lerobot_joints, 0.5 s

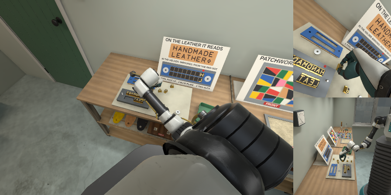R joints 7 16 97 -11 -86 58, 432 -397 90, -5 8 -100, 52 -85 -9, 4, tips 15 34 124, 15 61 125, 6 45 62, -10 43 56, -22 42 51. Torso joints 447. Base. Head -38 55. Camera 48 -50 739, 45 -36 -82, -62 -78 0
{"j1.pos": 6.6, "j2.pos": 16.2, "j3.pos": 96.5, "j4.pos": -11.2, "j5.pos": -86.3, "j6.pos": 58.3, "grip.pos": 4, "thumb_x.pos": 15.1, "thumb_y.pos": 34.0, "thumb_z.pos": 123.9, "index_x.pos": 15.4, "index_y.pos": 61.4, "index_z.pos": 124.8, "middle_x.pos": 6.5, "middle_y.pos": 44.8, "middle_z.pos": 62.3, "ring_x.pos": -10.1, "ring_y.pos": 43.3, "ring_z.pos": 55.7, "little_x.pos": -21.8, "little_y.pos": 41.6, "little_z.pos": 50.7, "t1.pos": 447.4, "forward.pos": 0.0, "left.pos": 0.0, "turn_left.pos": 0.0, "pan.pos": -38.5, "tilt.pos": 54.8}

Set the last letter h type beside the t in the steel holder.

{"j1.pos": 14.8, "j2.pos": -0.1, "j3.pos": 88.2, "j4.pos": -24.2, "j5.pos": -85.7, "j6.pos": 54.3, "grip.pos": 0, "thumb_x.pos": 17.0, "thumb_y.pos": 51.8, "thumb_z.pos": 117.6, "index_x.pos": 18.7, "index_y.pos": 43.8, "index_z.pos": 117.9, "middle_x.pos": 6.5, "middle_y.pos": 44.8, "middle_z.pos": 62.2, "ring_x.pos": -10.2, "ring_y.pos": 43.7, "ring_z.pos": 55.4, "little_x.pos": -21.1, "little_y.pos": 40.7, "little_z.pos": 51.4, "t1.pos": 447.4, "forward.pos": 0.1, "left.pos": 0.1, "turn_left.pos": 0.0, "pan.pos": -38.5, "tilt.pos": 54.8}
